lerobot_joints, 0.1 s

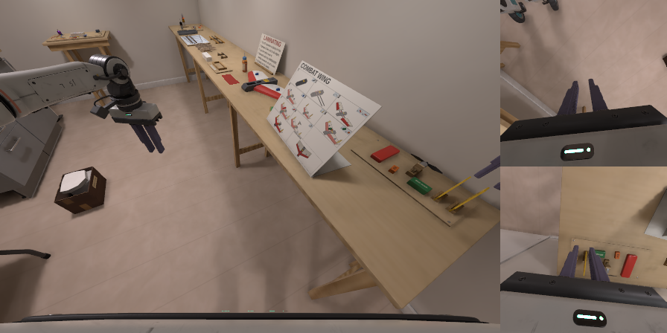R joints 123 84 -111 82 -87 103 62, 388 -574 191, -1 1 -100, 90 44 0, 26. L joints 96 39 -104 59 -81 84 12, 593 339 98, 0 0 -100, 12 99 0, 26. Torso joints 389. Base. Head 0 49. Camera 148 0 505, 66 0 -75, 0 -100 0
{"right_j1.pos": 123.4, "right_j2.pos": 83.6, "right_j3.pos": -111.5, "right_j4.pos": 82.1, "right_j5.pos": -87.4, "right_j6.pos": 102.6, "right_j7.pos": 61.9, "right_grip.pos": 20, "left_j1.pos": 96.0, "left_j2.pos": 38.6, "left_j3.pos": -103.9, "left_j4.pos": 58.8, "left_j5.pos": -80.5, "left_j6.pos": 83.5, "left_j7.pos": 11.9, "left_grip.pos": 20, "t1.pos": 388.8, "forward.pos": 0.0, "left.pos": 0.0, "turn_left.pos": 0.0, "pan.pos": 0.1, "tilt.pos": 48.6}

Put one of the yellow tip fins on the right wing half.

{"right_j1.pos": 122.0, "right_j2.pos": 82.0, "right_j3.pos": -117.1, "right_j4.pos": 73.5, "right_j5.pos": -87.2, "right_j6.pos": 95.6, "right_j7.pos": 54.3, "right_grip.pos": 20, "left_j1.pos": 96.1, "left_j2.pos": 38.5, "left_j3.pos": -103.9, "left_j4.pos": 58.7, "left_j5.pos": -80.5, "left_j6.pos": 83.6, "left_j7.pos": 12.0, "left_grip.pos": 20, "t1.pos": 388.8, "forward.pos": 0.1, "left.pos": 0.0, "turn_left.pos": 0.0, "pan.pos": -0.1, "tilt.pos": 48.6}
